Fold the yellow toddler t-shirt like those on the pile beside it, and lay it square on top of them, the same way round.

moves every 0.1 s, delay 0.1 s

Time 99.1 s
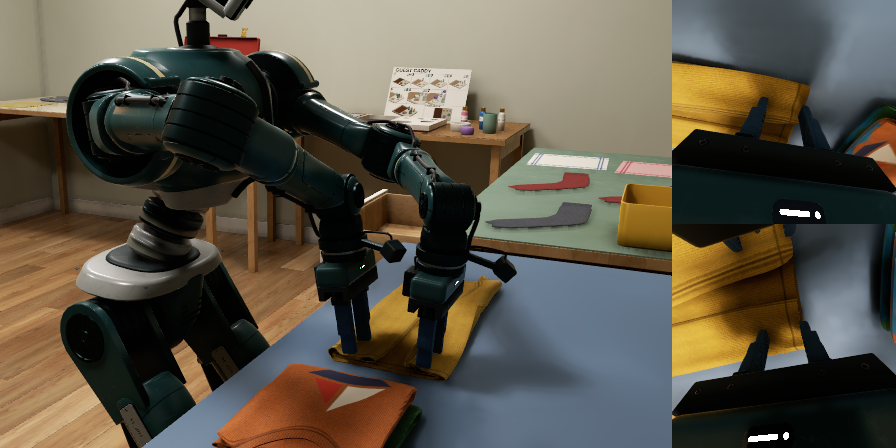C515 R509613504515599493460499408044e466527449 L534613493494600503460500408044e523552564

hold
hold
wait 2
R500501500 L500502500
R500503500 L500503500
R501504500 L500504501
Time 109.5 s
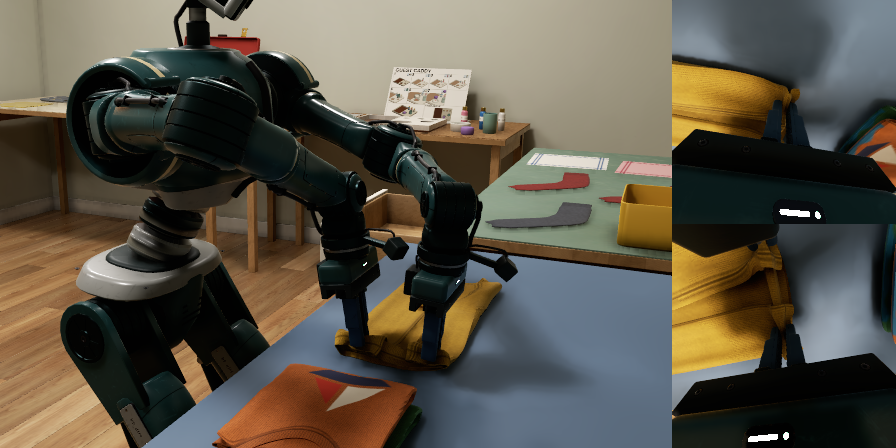C515 R510611505516599493460500408008e466526449 L535612494494600503460501408009e524552565

R503482506 L503482506
R504480508 L504481507
R504480508 L504480508499500500500
R504481509 L504481509
R504482510499500501500 L505481510499500501500
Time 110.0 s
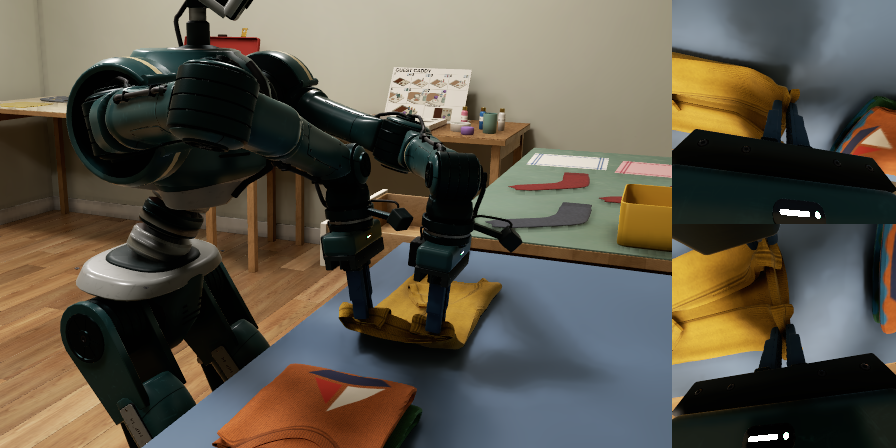C515 R512601508516599493460500408008e467521450 L536602497494600503460500408009e529549569

R505482510 L505482510499500501500
R505483511498500501500 L505483511499500501500
R505484511 L506484511498500501500
R505485512498500501500 L506485511
R506486512e509488512 L506486512
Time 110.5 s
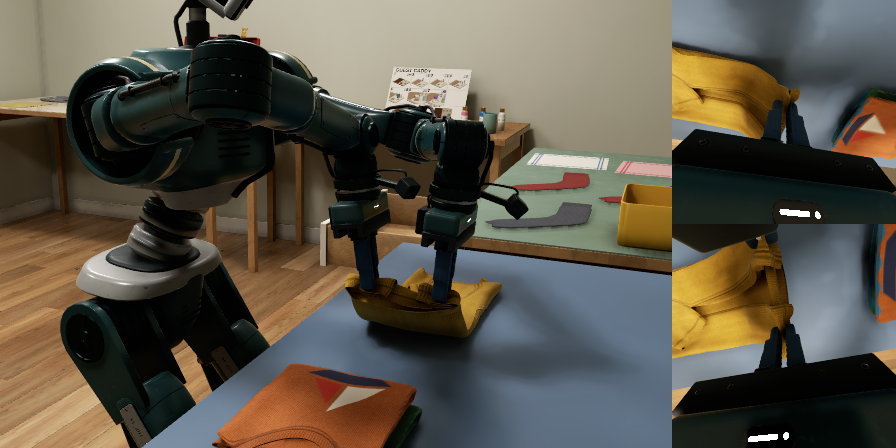C515 R514592514514599491460497408008e472516455 L539592503492600500460497408009e534546576

R506487511499500500500 L505488511499500500500e509492513
R505489510499500500500 L504490510e508493513
R504491509 L504491509499500501500
R502496505 L503495505
L501498501
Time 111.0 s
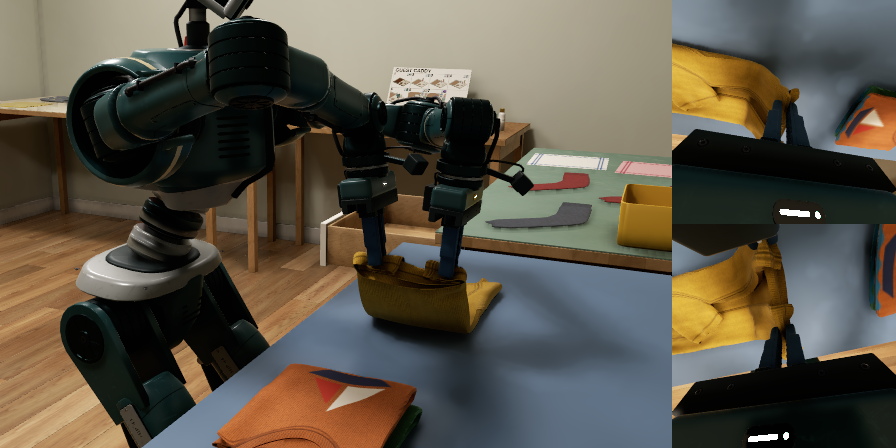C515 R516585520514598489460495408008e476511461 L541586508492600498460495408009e539543582

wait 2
R500500500
hold
B500504500
R500500500499500500500 B500509500
B500516500
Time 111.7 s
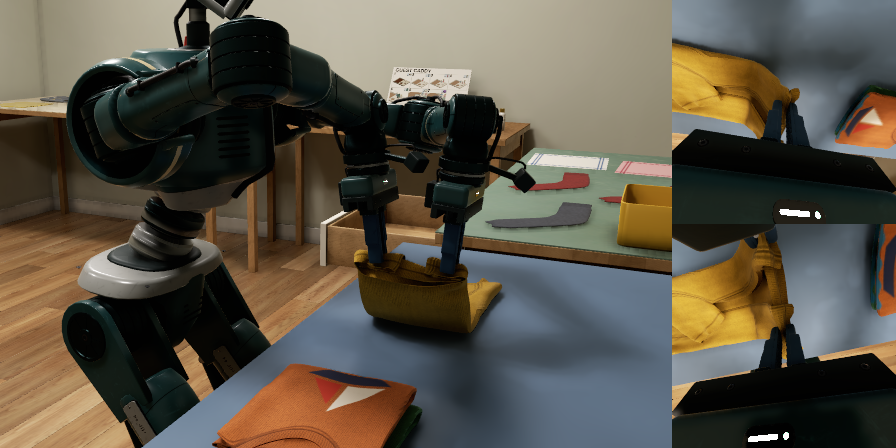C515 R517585520514598489460495408008e476511461 L541586509491600499460495408009e539543583

B500521500
B500527500
B499530500
B499533500
B499535500
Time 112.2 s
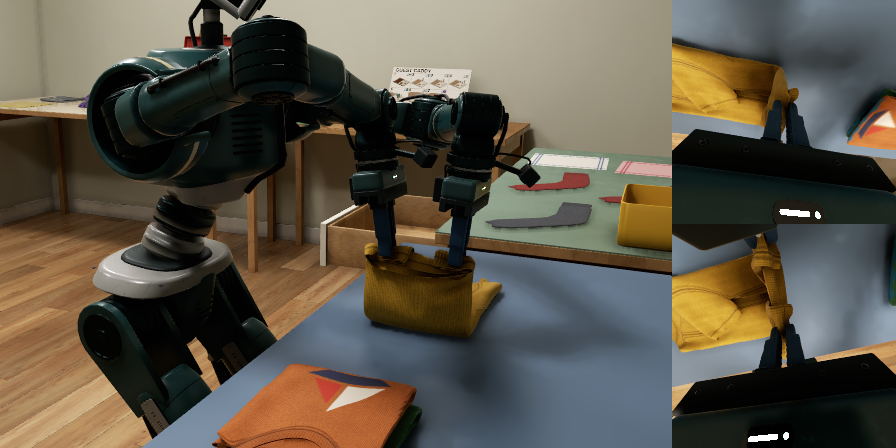C515 R521585531514598488460495408008e481511472 L546586520491600499460495408009e544543594

B500536500
B500536500
B500534500
B499531500
B499527500
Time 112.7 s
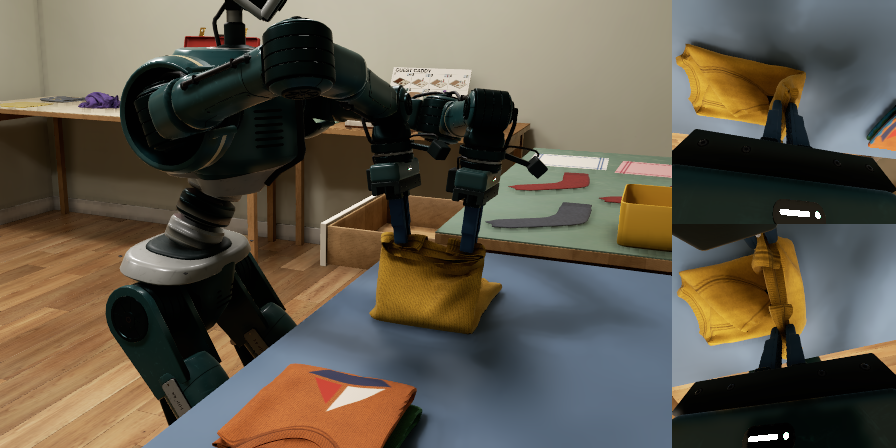C515 R529585549514598488460494408008e489511490 L553586537491600498460495408009e551543611

B500523500
B500517500
B500511500
hold
hold
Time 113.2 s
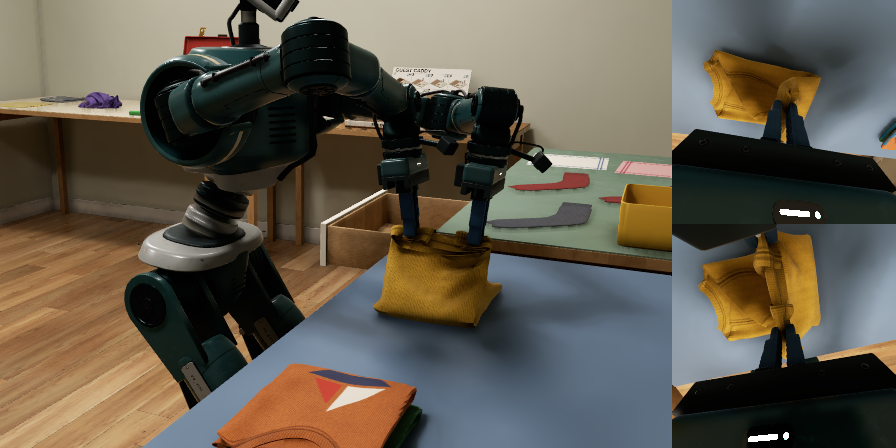C515 R533585559514598488460494408008e493511500 L558586548491600498460495408009e555543621

hold
hold
hold
hold
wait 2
R501498503498500501500 L501498503498500501500
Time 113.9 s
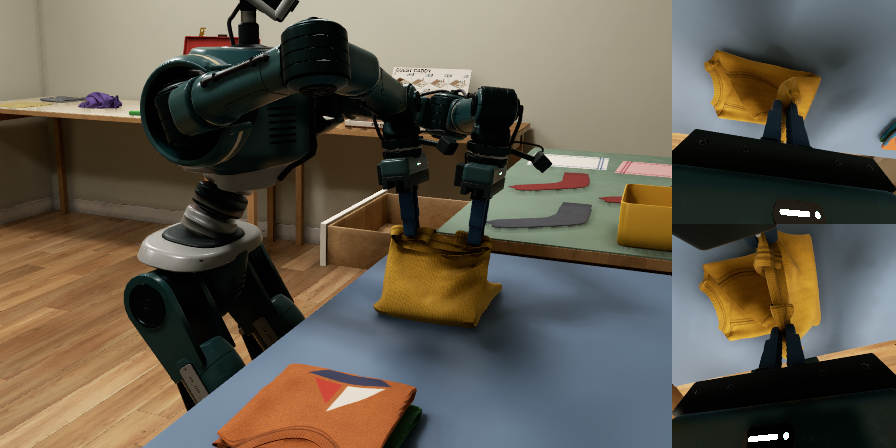C515 R533585559514598488460495408008e493511500 L558586547491600498460495408009e555543621

R503496506496500501500 L503495506496500501500
R504494508495501502500 L504495508495499502500
R504495509495501502500 L504495508495499502500
R505497509495500502500 L504496509494500502500
R505498510494500503500 L505497510493500503500
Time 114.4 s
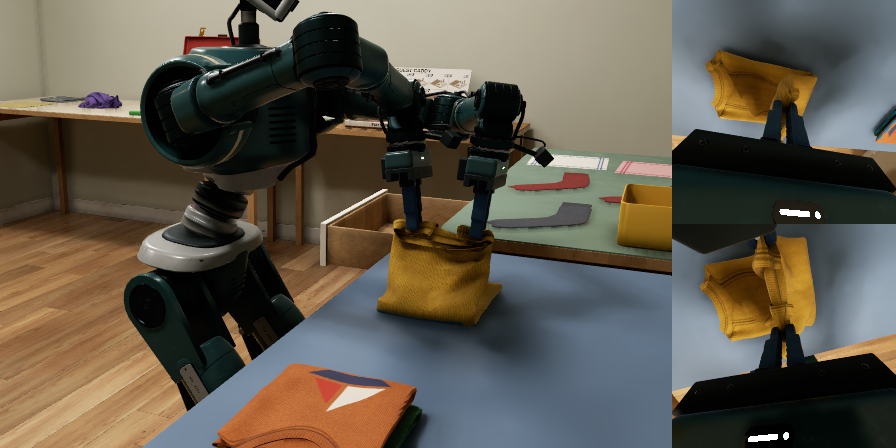C515 R534583562511598482460488409008e497509506 L559584550489599492461488409009e558544627

R504498511493501503500 L505499511493500503500
R505500511492501503500 L505501511493499503500
R505504511493501503500 L505503512493499503500
R504508512493501503500 L505508513493500503500
R504512512493500503500 L505513512493500503500
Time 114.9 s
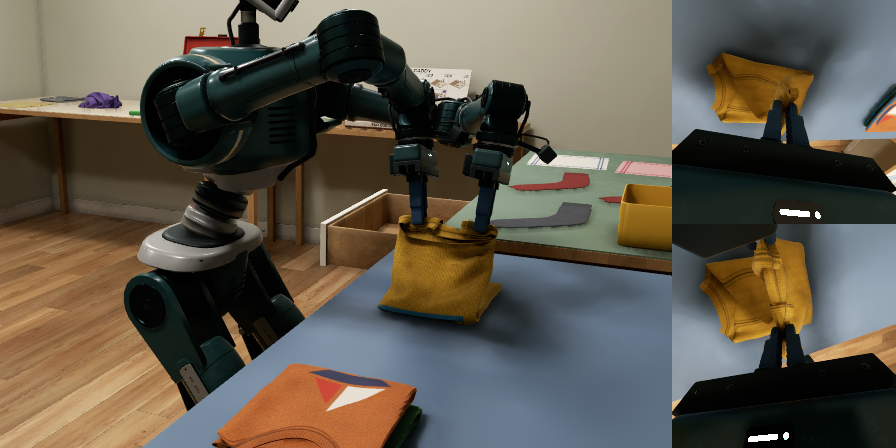C515 R537583567505595470460474412008e505508518 L561584556484596479463475411009e561549639

R504516512492500503500 L505516512493500503500
R505518512492500503500 L505518512492500503500
R504518511493501502500 L504519511492500504500
R503518509493501502500 L504519510493500503500
R503517508494500502500 L503517508494499503500
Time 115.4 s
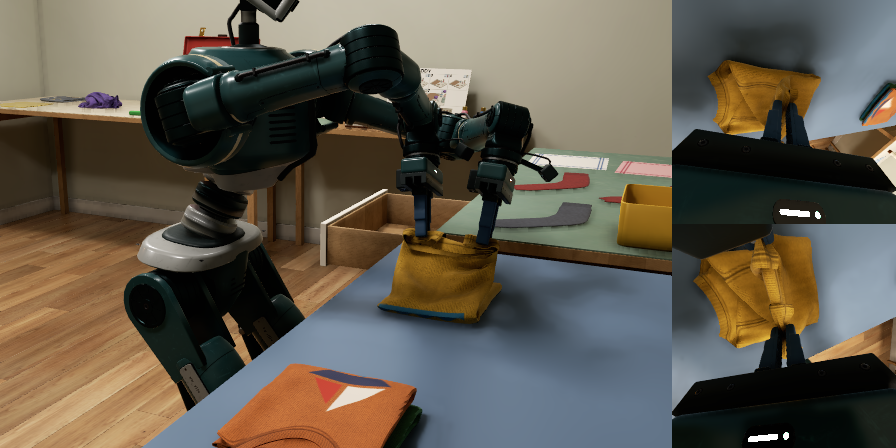C515 R539591574500590457460460417008e513513533 L564592563478592466465460415009e561558652

R503516508494500503500 L503516507494499503500
R503515507495501502500 L503516507494500502500
R503515506495501502500 L503516507495500502500
R502514505495500502500 L502515506496500502500
R501514505495500502500 L501514504496500502500
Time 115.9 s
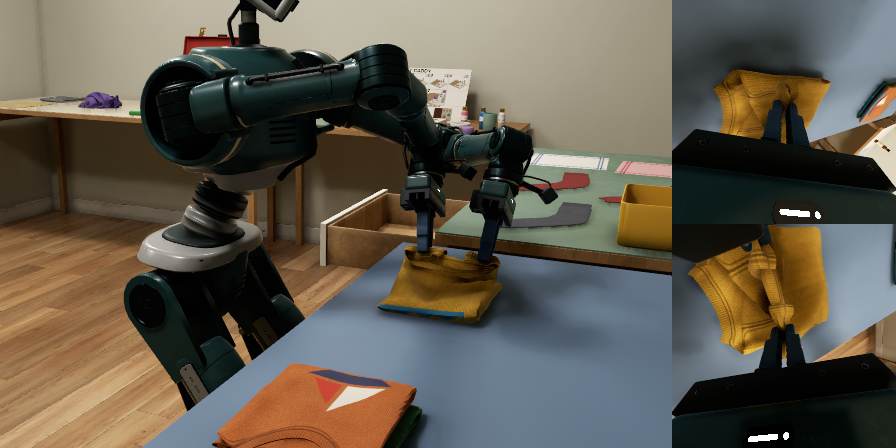C515 R541600578495585448461450423008e517520544 L565601567474586457467450420009e558565661

R501513504496500501500 L501513504496500502500
R501511503497500501500 L502511503496500502500
R501509502497500501500 L501510502497500501500
R501506501 L500506501
Le501498503
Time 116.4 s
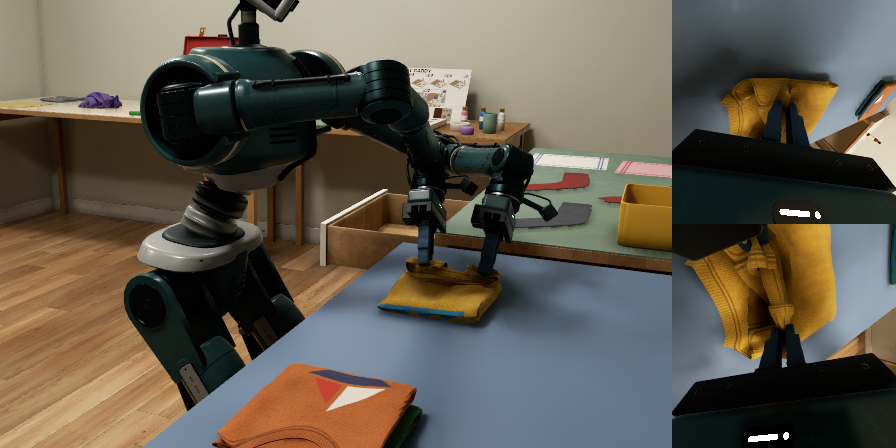C515 R541606579493581441463443427008e518526551 L566607568471582451469443424009e556570665

R500500500
hold
hold
hold
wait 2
R500500500500500501512 L500500500499500500512
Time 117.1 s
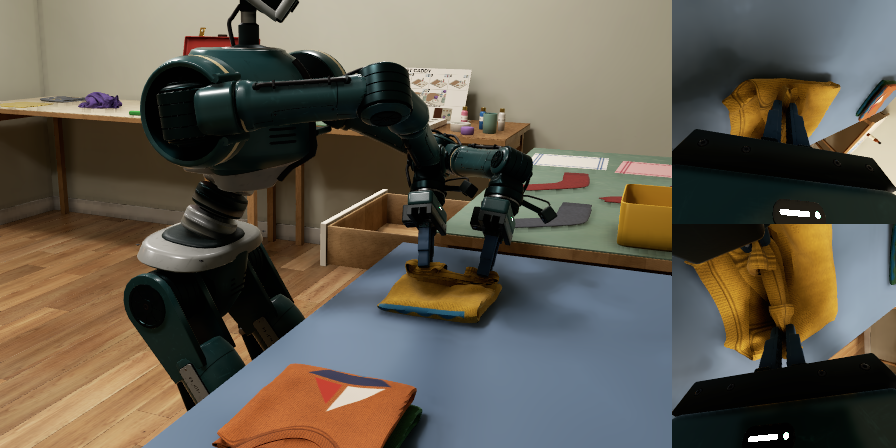C515 R541607580493581441463443427008e518527551 L566608569472582451469443424009e556570665

hold
R500500501500500500500
hold
R500500500 L500500500
hold
